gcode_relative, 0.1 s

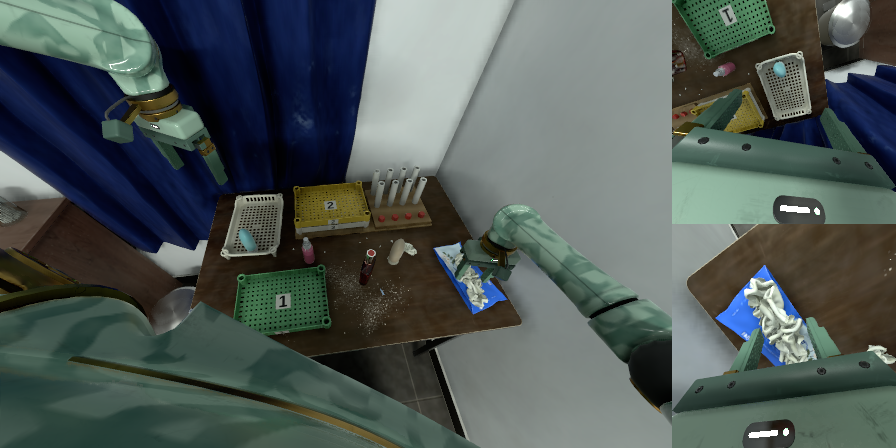R 518 -209 56, -14 -4 -99, -28 96 0, 60. L 352 441 337, 0 0 -100, 0 100 0, 110. Base. Head 24 53. Camera 127 30 637, 56 24 -79, 40 -92 0

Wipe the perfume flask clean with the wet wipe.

T1 G91 G1 X0.5 Y0.0 Z-0.3 A0.0 B0.0 C0.0 S20.3
